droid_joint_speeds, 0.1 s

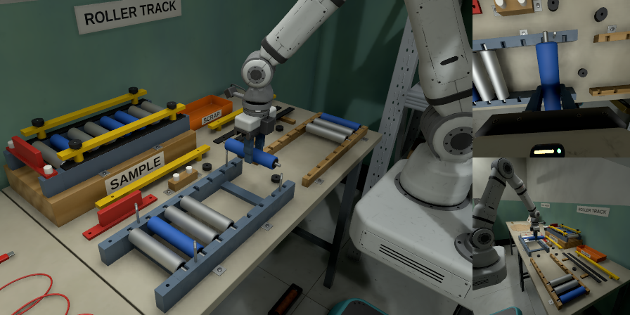R joints -29 21 122 -1 37 27, 438 209 137, 0 0 -100, 4 -100 0, 33. Torso joints 539. Base. Camera -51 850 622, 55 -65 -52, -75 -66 2

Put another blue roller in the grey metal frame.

[-0.45, 0.34, -0.40, 0.00, 0.06, 0.45, 0.78, 0.000, 0.000, 0.000, 0.00]
